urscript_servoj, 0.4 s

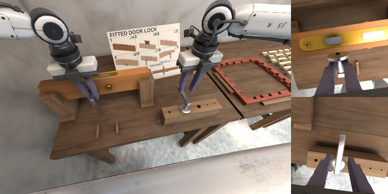R joints 106 53 -103 111 -79 87 54, 418 -235 163, -3 1 -100, 4 -100 -1, 40. L joints 118 33 -121 102 112 -72 61, 452 157 156, -1 0 -100, 4 -100 0, 18. Torso joints 359. Base. Head -10 53. Camera 143 -12 519, 59 -10 -80, -17 -99 0
servoj([1.8570, 0.9257, -1.7986, 1.9437, -1.3809, 1.5213, 0.9495]) # right
rq_move(175) # right
servoj([2.0623, 0.5728, -2.1106, 1.7808, 1.9467, -1.2587, 1.0699]) # left
rq_move(219) # left
set_torso([0.359])
set_base([0.000, 0.000, 0.0000])
set_head([-0.1681, 0.9277])

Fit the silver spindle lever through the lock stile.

servoj([1.8562, 0.9257, -1.7991, 1.9427, -1.3810, 1.5206, 0.9484]) # right
servoj([2.0463, 0.5428, -2.1140, 1.6966, 1.9616, -1.2638, 1.0161]) # left
rq_move(254) # left
set_base([0.000, 0.000, -0.0002])
